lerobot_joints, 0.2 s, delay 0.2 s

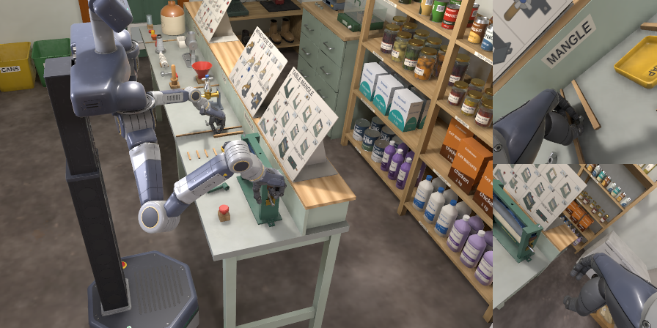R joints 82 54 -46 97 66 -95 -22, 429 -442 322, 0 0 -100, 97 26 0, 40, tips 15 20 124, 23 74 125, 6 75 125, -10 40 66, -21 39 59. L joints 83 31 -75 70 44 -45 -24, 486 412 15, 1 0 -100, -100 2 -1, 2, tips 15 -34 124, 16 -57 126, 6 -44 70, -10 -40 62, -21 -39 56. Torso joints 695. Base. Camera 45 -1409 1243, 25 75 -61, 96 -29 2
{"right_j1.pos": 81.6, "right_j2.pos": 54.4, "right_j3.pos": -46.2, "right_j4.pos": 97.3, "right_j5.pos": 66.4, "right_j6.pos": -95.3, "right_j7.pos": -22.2, "right_grip.pos": 41, "right_thumb_x.pos": 15.1, "right_thumb_y.pos": 19.8, "right_thumb_z.pos": 124.3, "right_index_x.pos": 23.3, "right_index_y.pos": 74.3, "right_index_z.pos": 125.1, "right_middle_x.pos": 5.9, "right_middle_y.pos": 74.6, "right_middle_z.pos": 125.5, "right_ring_x.pos": -10.1, "right_ring_y.pos": 39.9, "right_ring_z.pos": 66.3, "right_little_x.pos": -21.1, "right_little_y.pos": 39.4, "right_little_z.pos": 59.4, "left_j1.pos": 82.7, "left_j2.pos": 30.7, "left_j3.pos": -75.1, "left_j4.pos": 70.1, "left_j5.pos": 44.3, "left_j6.pos": -44.9, "left_j7.pos": -23.7, "left_grip.pos": 2, "left_thumb_x.pos": 15.2, "left_thumb_y.pos": -33.5, "left_thumb_z.pos": 124.4, "left_index_x.pos": 15.8, "left_index_y.pos": -57.3, "left_index_z.pos": 125.6, "left_middle_x.pos": 6.3, "left_middle_y.pos": -44.1, "left_middle_z.pos": 70.0, "left_ring_x.pos": -9.8, "left_ring_y.pos": -40.1, "left_ring_z.pos": 61.8, "left_little_x.pos": -20.7, "left_little_y.pos": -39.4, "left_little_z.pos": 55.8, "t1.pos": 695.4, "forward.pos": 0.0, "left.pos": 0.0, "turn_left.pos": 0.0}

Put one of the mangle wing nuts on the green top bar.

{"right_j1.pos": 81.7, "right_j2.pos": 54.4, "right_j3.pos": -46.1, "right_j4.pos": 97.3, "right_j5.pos": 66.5, "right_j6.pos": -95.3, "right_j7.pos": -22.2, "right_grip.pos": 41, "right_thumb_x.pos": 15.2, "right_thumb_y.pos": 19.6, "right_thumb_z.pos": 124.3, "right_index_x.pos": 23.4, "right_index_y.pos": 75.0, "right_index_z.pos": 125.1, "right_middle_x.pos": 5.9, "right_middle_y.pos": 74.7, "right_middle_z.pos": 125.4, "right_ring_x.pos": -10.1, "right_ring_y.pos": 39.9, "right_ring_z.pos": 65.9, "right_little_x.pos": -21.6, "right_little_y.pos": 39.4, "right_little_z.pos": 59.4, "left_j1.pos": 83.5, "left_j2.pos": 30.9, "left_j3.pos": -75.0, "left_j4.pos": 72.8, "left_j5.pos": 43.4, "left_j6.pos": -47.2, "left_j7.pos": -22.3, "left_grip.pos": 0, "left_thumb_x.pos": 16.1, "left_thumb_y.pos": -49.0, "left_thumb_z.pos": 119.5, "left_index_x.pos": 18.0, "left_index_y.pos": -43.0, "left_index_z.pos": 120.5, "left_middle_x.pos": 6.3, "left_middle_y.pos": -44.2, "left_middle_z.pos": 65.3, "left_ring_x.pos": -9.7, "left_ring_y.pos": -41.0, "left_ring_z.pos": 57.4, "left_little_x.pos": -20.7, "left_little_y.pos": -39.4, "left_little_z.pos": 52.6, "t1.pos": 695.4, "forward.pos": 0.0, "left.pos": 0.0, "turn_left.pos": 0.0}
